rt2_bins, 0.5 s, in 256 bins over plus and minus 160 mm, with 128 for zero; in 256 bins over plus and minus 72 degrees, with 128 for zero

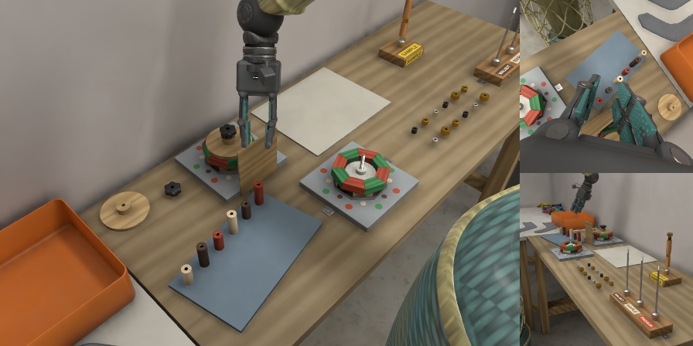R 639 46 219, -41 27 -87, 56 83 0, 32. Camera -18 374 865, 63 -31 -71, -47 -88 -2

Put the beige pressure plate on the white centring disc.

0 147 45 128 128 128 111 182
